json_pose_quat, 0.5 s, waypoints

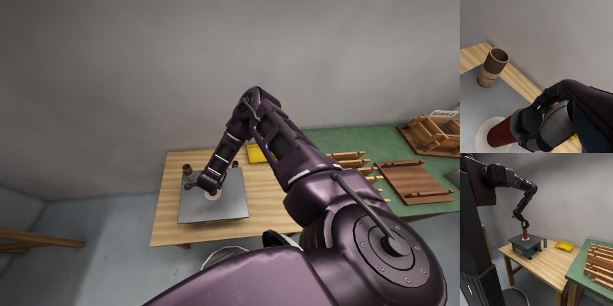R 442 -87 308, 0 0 -100, 94 -35 0, 39, tips 13 12 105, 18 63 106, 3 62 106, -11 61 103, -23 63 92. Base. Head -25 53. Camera 119 -33 929, 54 -25 -80, -42 -91 0
{"arm": {"position": [0.442, -0.087, 0.308], "rotation": [0.001, -0.823, -0.568, 0.001], "gripper": 0.039, "thumb": [0.013, 0.012, 0.105], "index": [0.018, 0.063, 0.106], "middle": [0.003, 0.062, 0.106], "ring": [-0.011, 0.061, 0.103], "little": [-0.023, 0.063, 0.092]}, "base": [0.000, 0.000, 0.000], "head": [-0.434, 0.929]}

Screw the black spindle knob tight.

{"arm": {"position": [0.441, -0.086, 0.308], "rotation": [0.002, -0.967, -0.254, 0.002], "gripper": 0.019, "thumb": [0.015, 0.041, 0.097], "index": [0.017, 0.050, 0.102], "middle": [0.003, 0.053, 0.102], "ring": [-0.011, 0.059, 0.103], "little": [-0.023, 0.060, 0.092]}, "base": [0.000, -0.001, 0.001], "head": [-0.418, 0.921]}
